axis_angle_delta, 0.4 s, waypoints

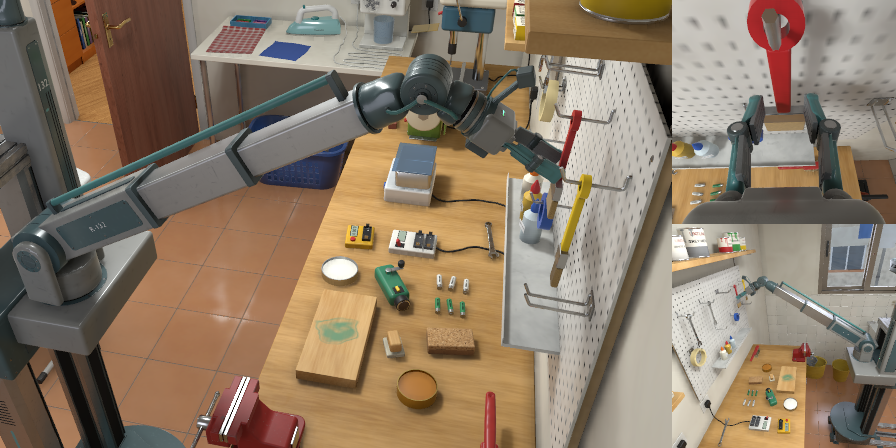R 1021 -55 665, 88 0 -48, 0 -100 0, 40. Base. Camera 897 -977 1199, -18 78 -60, 97 22 0

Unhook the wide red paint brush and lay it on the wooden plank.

position: 0.2 0.1 0.0
base: -0.1 0.0 0.0
